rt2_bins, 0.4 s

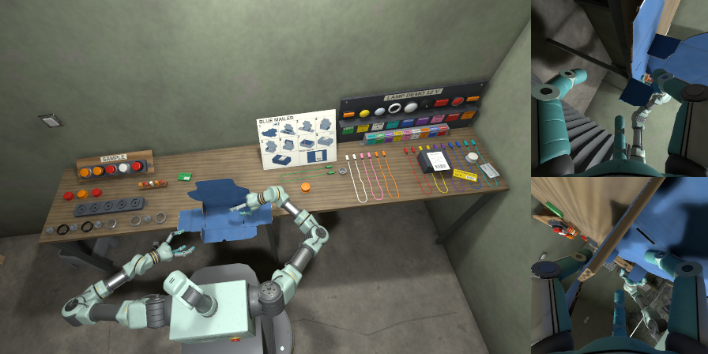R 536 -68 904, 7 89 -45, -99 0 -14, 84, tips 0 -51 147, 42 24 147, -44 26 147. L 391 204 866, 53 -72 -44, 76 17 63, 102, tips 0 59 147, 51 -30 147, -51 -29 147. Base. Camera -188 -295 2238, 55 4 -83, -9 -99 -10

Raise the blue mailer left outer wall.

0 128 128 128 128 128 128 53 128 128 128 128 128 128 128 128 128 130 129 122 131 114 124 71 128 128 128 128 128 128 128 128 128 128 128 128
